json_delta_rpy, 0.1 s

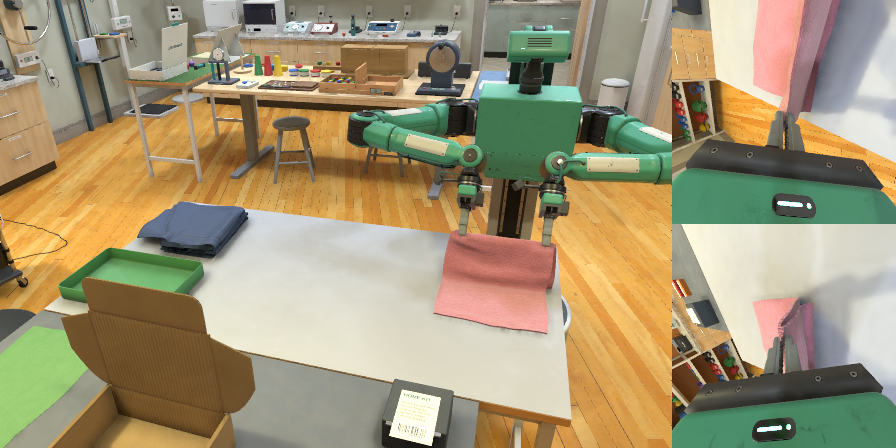R 629 -147 136, 59 -2 -81, -81 2 -59, 5. L 633 72 135, 59 -1 -81, -81 2 -59, 4. Base. Camera 1943 -71 854, -83 -28 -47, -30 95 -3

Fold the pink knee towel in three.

{"right": {"position": {"x": -4.9, "y": -0.8, "z": -2.9}, "grip": 0.00}, "left": {"position": {"x": -5.4, "y": 0.5, "z": -2.4}, "rotation": {"roll": 0.4, "pitch": -0.5, "yaw": 0.0}, "grip": 0.00}}
